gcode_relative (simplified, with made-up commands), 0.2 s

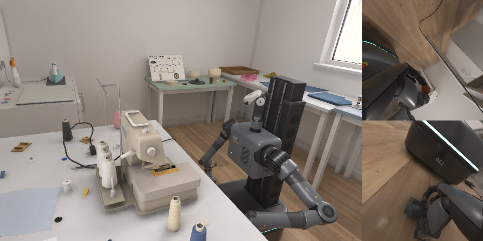R 7 -444 12, -1 1 -100, 9 100 1, 23, tips 17 19 108, 26 73 109, 6 44 68, -13 40 61. L 363 165 486, 15 -82 56, 0 56 83, 6, tips 17 -31 123, 25 -62 124, 6 -45 64, -14 -43 56. Base. Camera 937 974 1312, -36 -85 -38, -93 37 6

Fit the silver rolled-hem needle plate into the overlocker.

T1 G91 G1 X-0.4 Y-0.1 Z19.7 A0.0 B0.0 C0.0 S8.3
T1 M100 (thumb) -0.1 1.2 -0.1
T1 M100 (index) 0.0 -1.0 -1.0
T1 M100 (middle) 0.0 0.0 -1.9
T1 M100 (ring) -0.1 1.0 -1.8
T2 G91 G1 X0.0 Y0.0 Z0.0 A0.0 B0.0 C0.0 S0.0
